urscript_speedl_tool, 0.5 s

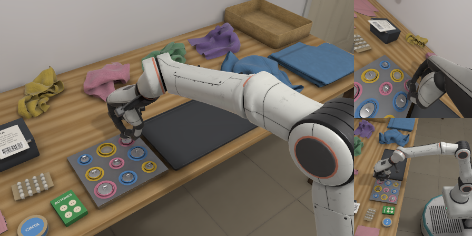R -135 687 726, 1 100 -1, -69 1 72, 0, tips 25 55 155, 27 77 157, 9 63 91, -14 60 82, -31 58 74. Camera 1529, 1 65 76, 100 -2 0

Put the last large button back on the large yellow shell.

speedl(in_tool([0.101, 0.044, 0.026, -0.01, 0.00, 0.43]), a=5)
rq_move(255)
set_thumb([0.000, 0.000, 0.000])
set_index([0.000, 0.000, 0.000])
set_middle([0.000, 0.000, 0.000])
set_ring([0.000, 0.000, 0.000])
set_little([0.000, 0.000, 0.000])
